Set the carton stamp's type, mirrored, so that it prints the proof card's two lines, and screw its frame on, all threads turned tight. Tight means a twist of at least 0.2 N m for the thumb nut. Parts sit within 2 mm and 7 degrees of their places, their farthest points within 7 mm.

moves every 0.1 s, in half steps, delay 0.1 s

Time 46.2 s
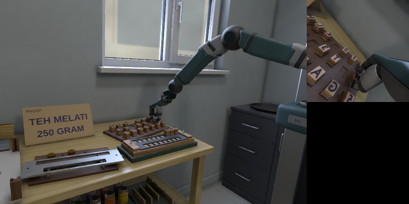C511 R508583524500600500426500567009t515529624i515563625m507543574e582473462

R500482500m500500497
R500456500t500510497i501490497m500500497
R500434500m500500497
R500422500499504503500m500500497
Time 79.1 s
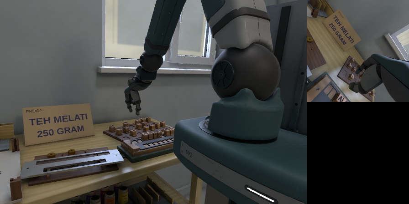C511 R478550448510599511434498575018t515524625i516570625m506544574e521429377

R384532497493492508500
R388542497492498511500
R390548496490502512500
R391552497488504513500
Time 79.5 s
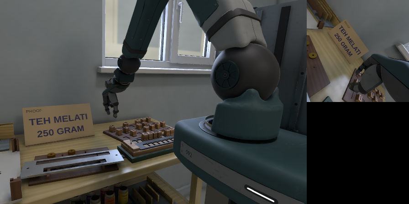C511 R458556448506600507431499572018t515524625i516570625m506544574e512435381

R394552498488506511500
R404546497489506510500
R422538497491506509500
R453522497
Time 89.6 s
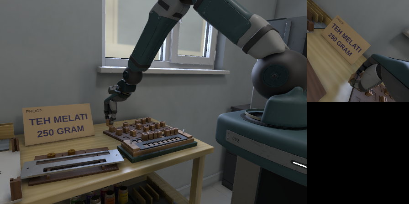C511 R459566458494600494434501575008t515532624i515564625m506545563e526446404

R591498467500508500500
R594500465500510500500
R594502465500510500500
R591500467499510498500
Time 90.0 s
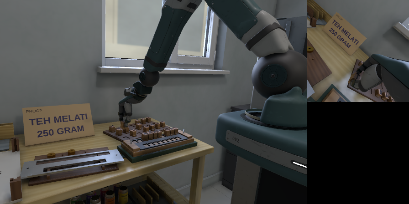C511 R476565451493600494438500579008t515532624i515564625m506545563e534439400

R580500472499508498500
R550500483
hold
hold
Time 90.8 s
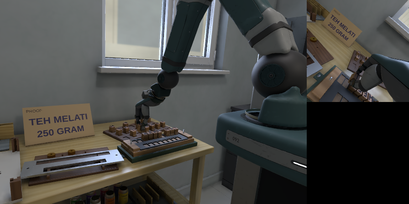C511 R492568445492600495443500582008t515532624i515564625m506545563e538436400

R498538501501500502500
R500528500
R502518499
R500512500
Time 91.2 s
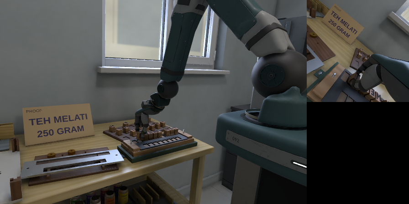C511 R492575445491600495443499582008t515532624i515564625m506545563e535440404

R500508500
R500504500
hold
hold
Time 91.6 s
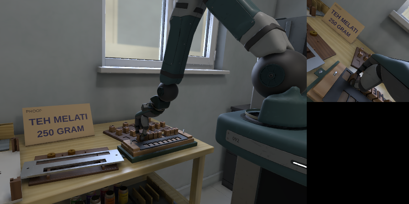C511 R492576445491600495443499582008t515532624i515564625m506545563e534441405

Rt501505499i501495499
Rt500499500i500499500
Rt500498500i500502500
Rt500496500i500504500
Rt500496500i500505500
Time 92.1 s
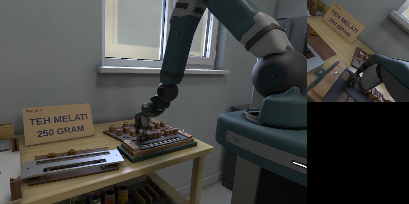C511 R492576445491600495443499582011t515529624i515565625m506545563e534441405

Rt500495500i500503500m500500501
Rm500499505
Rm500498507
R500484500i500501500m500499508
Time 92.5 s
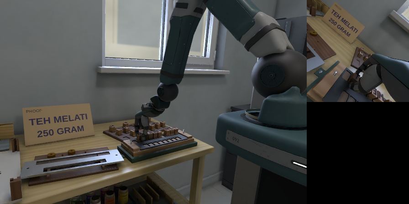C511 R492576445491600495443499582017t515524624i515569625m506544568e534441405

R499454503
R497424511500502500500m500500502
R490406525m500500502
R480416548503498496500
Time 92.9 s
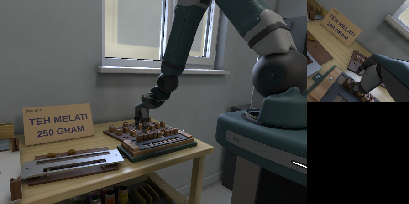C511 R491566446491600496444499583017t515524624i515570625m506543572e538436400

R470446574506492490500
R463492586511484486500
R462536589514476484500
R464560579516472483500
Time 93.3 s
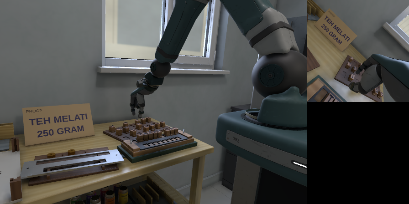C511 R485558461499600500438499578017t515524624i515570625m506543574e542434399

R469564567514474484500
R481548546510482488500
R493524522
hold
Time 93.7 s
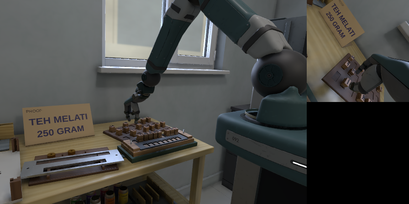C511 R480569474508599508426501567017t515524624i515570625m506543574e534445410

R500500500
hold
hold
R503526501502498499500
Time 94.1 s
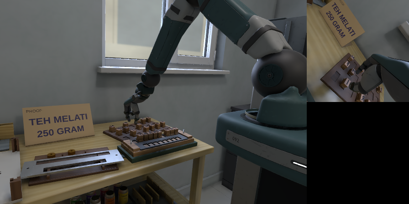C511 R480569474508599509426500567017t515524624i515570625m506543574e533446411

R504552503
R505564504
R505554504t500501500i500501500
R504536503t500505499i500497500
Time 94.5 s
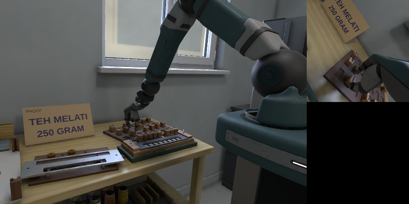C511 R481579475509599509426500567017t515524624i515570625m506543574e531451414

R502520504t500505500
R501510502i500491500
Rt500503500i500496500
R500502500t500504500i500496500
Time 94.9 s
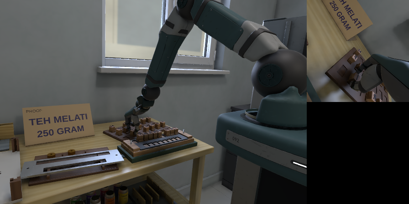C511 R481583475509599509426500567010t515529624i515565625m506543574e529455417

R500500500t500501500i500499500
Rt501504499i501495499m500500499
Rt501508497i501491497m500500497
Rt501509497i501490497
R500494500500500500500t501509497i501490497m500500497
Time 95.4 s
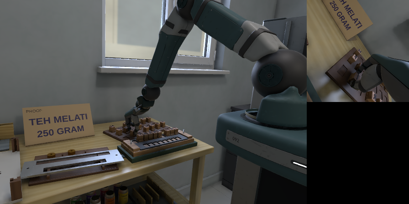C511 R481583475509599510426500567008t515530624i516563625m506543573e529455417

R500482500i501491498m500500497
R500456500m500500497
R505432497500502500500m500500497
R526424489498506501500
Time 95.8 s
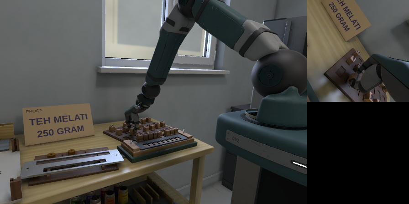C511 R481577475509599510426500567007t515531624i515563625m507543568e532450414

R551432481498510501500m500500497
R578458472499514503500
R594484465497516504500t500509498m500500497
R602498461496520502500
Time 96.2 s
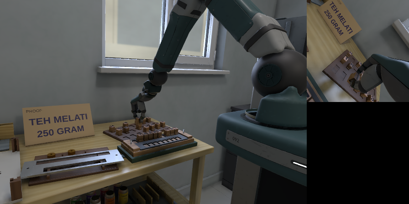C511 R490566471508599509430499571007t515531623i515563625m507544566e539441408

R601500464496520502500
R591500467496518502500m500501499
R574502473498516501500
R545502486498510501500
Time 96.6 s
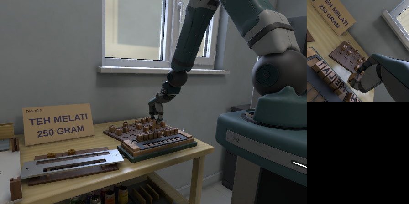C511 R510565463506600506440499580008t515531624i515563625m507544564e547435405

R519500497
hold
hold
B501500500
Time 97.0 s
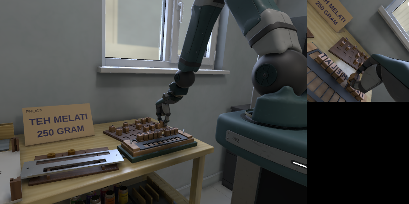C511 R515566461506600505444499583008t515531624i515563625m507544563e549433404

B509500500
B523500500
B540500500
B552500500
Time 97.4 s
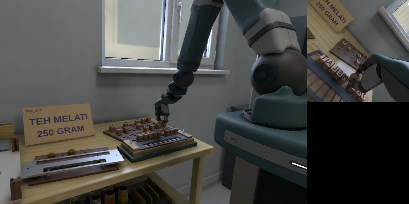C511 R513566460506600505444500583008t515531624i515563625m507544563e546433402

B558500500
B556500501
B548500501
B535500500
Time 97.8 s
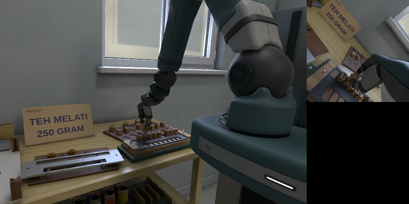C511 R494566447506600505444500583008t515531624i515563625m507544563e528433389

B519500500
hold
hold
hold
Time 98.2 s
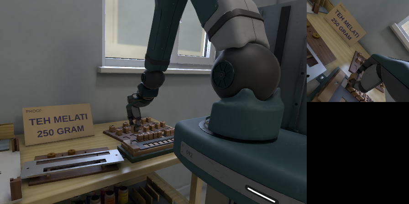C511 R486566441506600505444500583008t515531624i515563625m507544563e520433384

hold
hold
hold
R503506501503500501500
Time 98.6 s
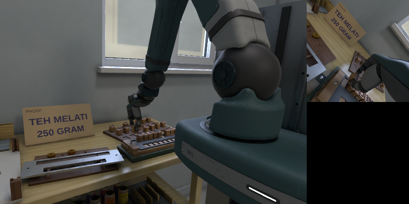C511 R486566441506600505444500583008t515531624i515563625m507544563e520433384

R503514501
R503526501503500501500
R501534502
R500536500
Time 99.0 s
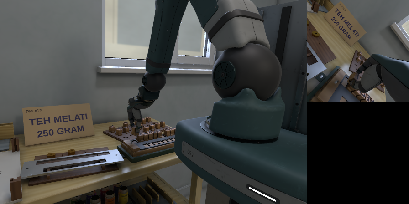C511 R486568442506600506444498583008t515531624i515563625m507544563e519435386

R500532500
R500522500
R500516500
R500510500
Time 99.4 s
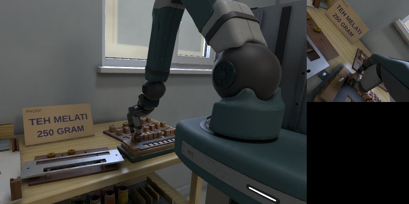C511 R486575442506600506444498583008t515531624i515563625m507544563e517439391

R500508500
hold
hold
hold
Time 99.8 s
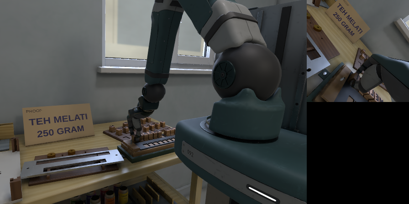C511 R486576442506600507444498583008t515531624i515563625m507544563e516441392

Rt501504499i501495499
Rt500499500i500499500
Rt500498500i500502500
Rt500496500i500504500
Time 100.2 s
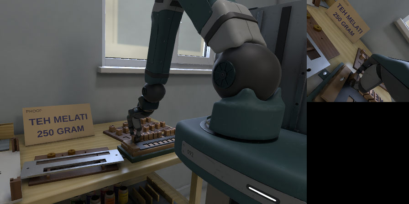C511 R486576442506600507444498583010t515529624i515564626m507544563e516441392

Rt500495500i500506500m500500502
Ri500505500m500497504
Rm500498507
Rm500499507
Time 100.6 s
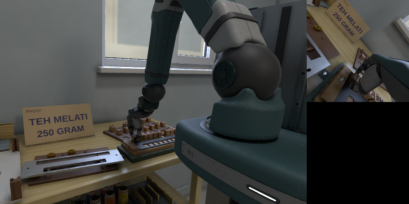C511 R486576442506600507444498583016t515525624i515569625m507543566e516441392

R500484500m500501506
R497452499
R484424504500496500500
R463412510500492500500m499501502
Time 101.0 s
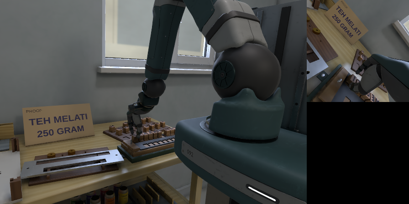C511 R485568442505600507443498582018t515524624i515570625m507543573e519435386

R436426519500488500500
R408454527500486500500
R392484531498486501500
R386506532496488502500
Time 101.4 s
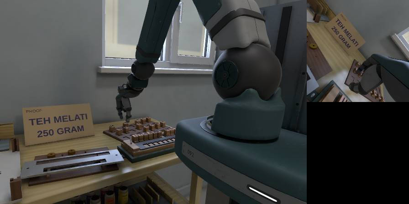C511 R469558447505600507436498577018t515524624i515570625m506544574e516434382

R386518532496490502500
R386526532496492505500
R388532531496496505500
R388534531496498505500
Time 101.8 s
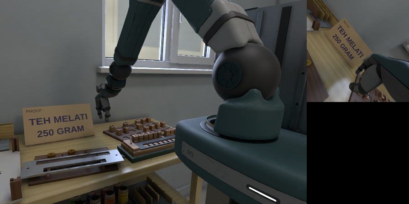C511 R449561453503600504432499573018t515524624i515570625m506544574e508441387

R396532529496498505500
R409530524496500505500
R435522518497500504500
R468510507
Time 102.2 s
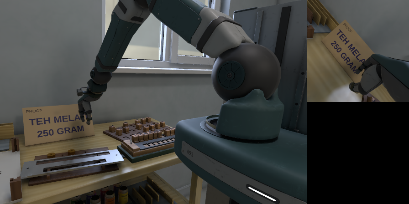C511 R428568459501600500431501572018t515524624i515570625m506544574e495456393

R491502500
hold
hold
B498500500
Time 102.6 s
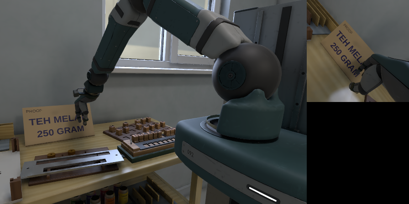C511 R427568460500600500431500572018t515524624i515570625m506544574e494457393

B492500500
B483500500
B473500500
B464500500
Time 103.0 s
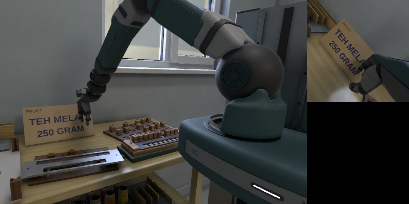C511 R430568462501600500431500572018t515524624i515570625m506544574e497457395

B456500500
B449500500
B442500499
B436500499
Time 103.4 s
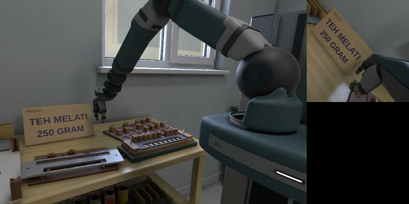C511 R446568472500600500431500572018t515524624i515570625m506544574e511457405

B432500499
B429500500
B427500500
B426500500
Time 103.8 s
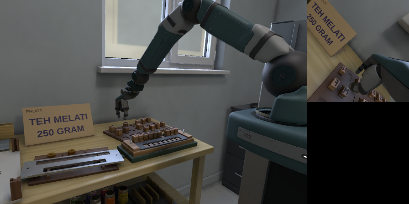C511 R472568491500600500431500572018t515524624i515570625m506544574e540457425

B426500499
B427500499
B430500499
B434500500
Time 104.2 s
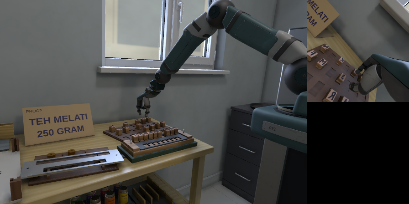C511 R497568508500600500431500573018t515524624i515570625m506544574e564457441

B439500500
B445500500
B452500500
B460500500
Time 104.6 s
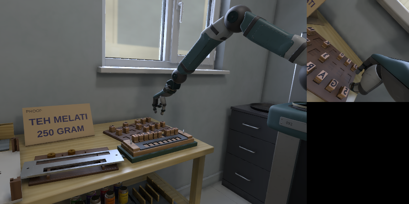C511 R516568521500600500431500573018t515524624i515570625m506544574e583457455

B468500500
B477500500
B487500500
hold
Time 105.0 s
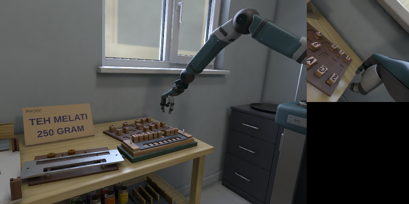C511 R525568527500600500431500573018t515524624i515570625m506544574e592457460

hold
hold
hold
R469500509500498500500
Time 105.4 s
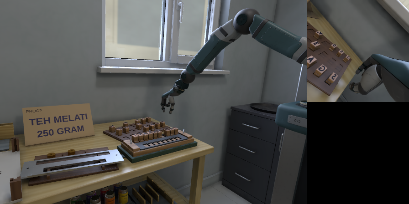C511 R525568527500600500431500573018t515524624i515570625m506544574e592457460

R434500516500494500500
R407502525500492500500
R402502528500492500500
R409500524501492502500
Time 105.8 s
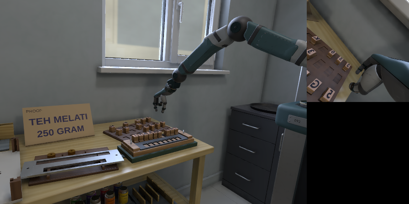C511 R509569531501600500428501569018t515524624i515570625m506544574e585468462

R424500519501494502500
R454500510
hold
hold
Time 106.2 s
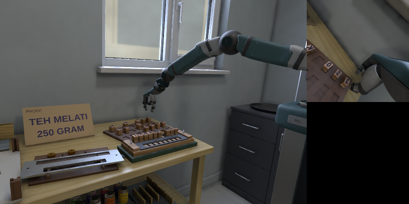C511 R498569534501600500426500567018t515524624i515570625m506544574e580478463

hold
R497526499
R496552497
R499564498
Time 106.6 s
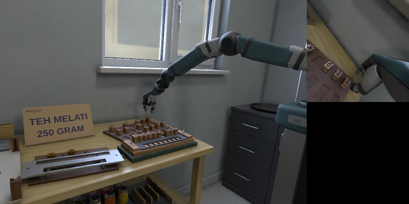C511 R498572534500600500426500567018t515524624i515570625m506544574e580478464

R500554500i500499500
R500536500t501504500i500495499m500500499
R500522500i500495500m501500500
R502510499
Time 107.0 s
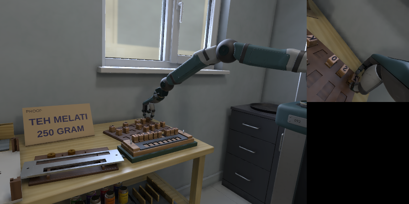C511 R498582534500600500426500567015t515526624i515568625m506544574e579486465

R502504499t500503500i500496500m500500501
Ri500495500
Rt500503500
Rt500499500i499500500
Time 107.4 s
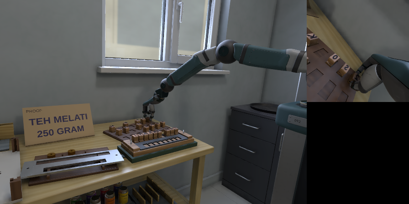C511 R498583533500600500426500567010t515529624i515564626m506544575e579487465

R500500500t500503500i500497499m500500499
Rt500507498i501493497m500500497
R500494500t501510498i502490497
R500484500m500500497
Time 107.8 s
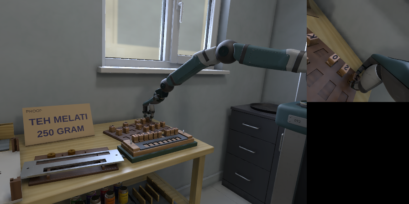C511 R498582533500600500426500567008t515529624i516562625m506544572e579486465

R500460500t501510498m500500497
R502438499m500500497
R507416496m500500497
R515408490498502501500m500500497
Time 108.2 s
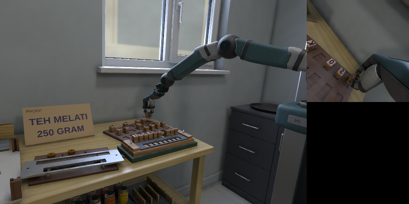C511 R498571533500600500426500567008t515530624i516562625m506544569e580478463

R529408483498504501500
R544414475498506501500m500500497
R552420471496506502500
R552422471496506502500m500500497
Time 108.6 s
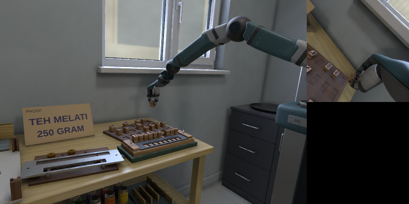C511 R505555529499600499428499569008t515530624i516562625m506544566e585464460

R545432475496506500500
R536446479497504499500
R520470487m500501499
R509488495
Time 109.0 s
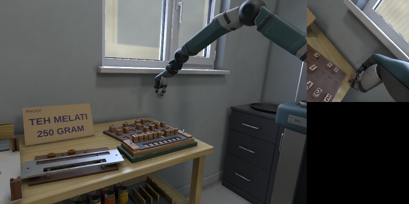C511 R513543524498600498431500572008t515530624i516562625m506544564e593450454

hold
hold
B501500500
B507500500
